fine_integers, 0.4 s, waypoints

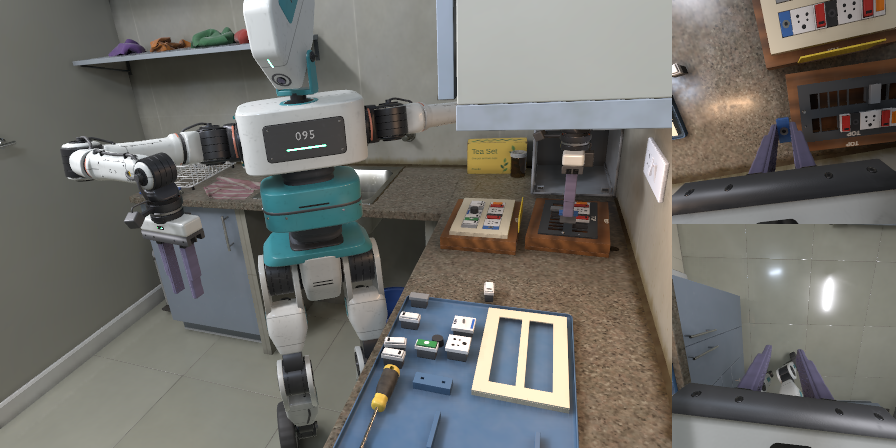R 420 -301 174, 0 0 -100, -61 -79 0, 46. L 254 654 137, 1 -1 -100, -83 55 -1, 21. Base. Camera 1340 -58 666, -92 8 -39, 14 98 -11
41960,-30123,17427,-29729,10059,28,4560,25405,65356,13701,-14883,27650,-214,2144,0,0,0

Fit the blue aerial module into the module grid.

41961,-30128,17416,-29736,10060,26,4560,20886,72108,11565,-14762,27711,-12,0,-2,-5,-2
